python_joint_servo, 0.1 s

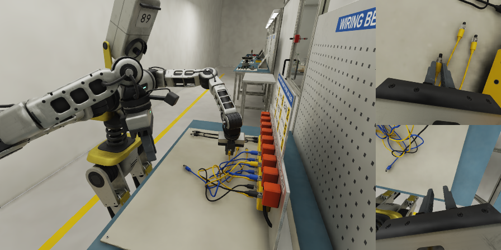R joints 100 88 -72 125 104 -102 14, 328 -348 262, 18 7 -98, 42 -91 1, 24. L joints 95 7 -122 71 -84 85 -21, 487 115 39, -5 41 -91, 99 13 0, 13. Torso joints 443. Base. Camera 553 -764 530, -27 88 -38, 95 30 0
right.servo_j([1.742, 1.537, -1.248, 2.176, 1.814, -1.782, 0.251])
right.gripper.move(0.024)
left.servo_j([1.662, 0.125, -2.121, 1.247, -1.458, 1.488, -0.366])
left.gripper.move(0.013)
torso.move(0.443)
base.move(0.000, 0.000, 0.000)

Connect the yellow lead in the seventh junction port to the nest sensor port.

left.servo_j([1.776, 0.179, -2.050, 1.341, -1.429, 1.526, -0.476])
left.gripper.move(0.000)
